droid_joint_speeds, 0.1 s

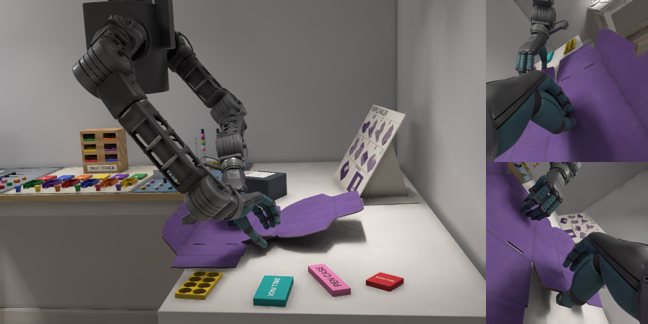R joints 45 76 -96 70 9 59 22, 433 -465 42, 46 32 -83, 17 88 44, 47, tips 10 13 124, 21 75 125, 4 76 125, -12 76 122. L joints 42 -5 -92 74 33 -35 13, 328 -291 21, 4 -17 -98, -23 96 -17, 12, tips 15 -33 125, 21 -59 126, 4 -60 125, -12 -60 122. Torso joints 514. Base. Camera 565 -1689 422, -14 98 -17, 99 13 -5

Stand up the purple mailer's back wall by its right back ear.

[0.41, 0.20, -0.08, 0.47, -1.02, -0.22, 0.71, 0.60, 0.011, 0.010, -0.006, 0.000, 0.000, 0.000, 0.000, 0.000, 0.000, 0.000, 0.000, 0.000, 0.00, 0.00, 0.00, 0.00, 0.00, 0.00, 0.00, 0.79, 0.000, 0.000, 0.000, 0.000, 0.000, 0.000, 0.000, 0.000, 0.000, 0.000, 0.000, 0.000, 0.000, 0.000, 0.000, 0.00]
